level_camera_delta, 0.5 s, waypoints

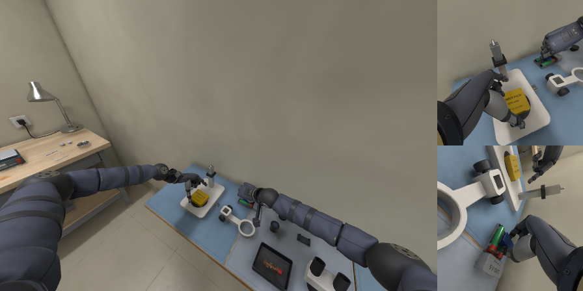R 147 637 483, 27 84 48, -87 0 49, 10, tips 17 29 124, 15 62 125, 7 45 62, -10 43 56, -22 42 51. L -102 596 482, 38 89 -25, -57 2 -82, 72, tips 15 12 123, 15 -106 124, 6 -44 74, -10 -40 66, -22 -39 59. Camera 675, 0 55 84, 100 0 0

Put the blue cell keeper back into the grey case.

R500516500500500500490t501518495i503483494m500499501r500500500l500500500 L500500500500500500501t500500500i500500500m500500500r500500500l500500500
